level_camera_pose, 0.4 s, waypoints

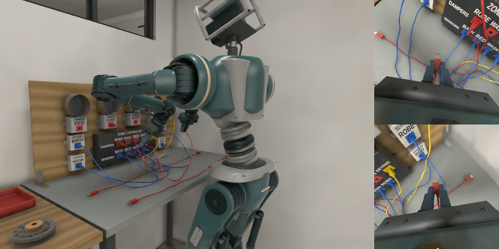R -16 212 1407, -29 82 49, 86 0 51, 14. L -204 234 1079, -56 82 11, 20 0 98, 14. Base. Camera 1188, 0 13 99, 100 -2 0
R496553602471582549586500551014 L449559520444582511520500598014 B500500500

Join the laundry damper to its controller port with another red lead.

R485545602458582538568500574000 L450557542449582526546500589000
